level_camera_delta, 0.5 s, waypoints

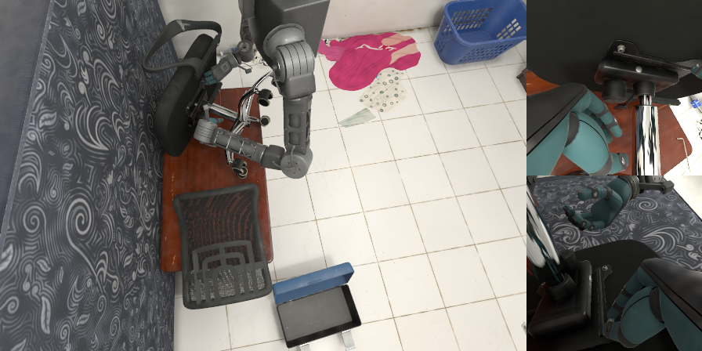R -248 1151 862, -82 57 -2, -28 -42 -86, 0, tips 15 36 124, 16 56 125, 7 45 63, -10 43 56. L -189 1173 676, 53 62 58, 82 -55 -17, 22, tips 15 -29 124, 21 -66 126, 4 -66 125, -12 -66 122. Base. Camera 1839, 1 94 34, 100 -1 0

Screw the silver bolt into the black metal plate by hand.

R499502501438494523500t502511496i501490497m500500500r500500500 L499500500t500500500i500500500m500500499r500501500 B500500500
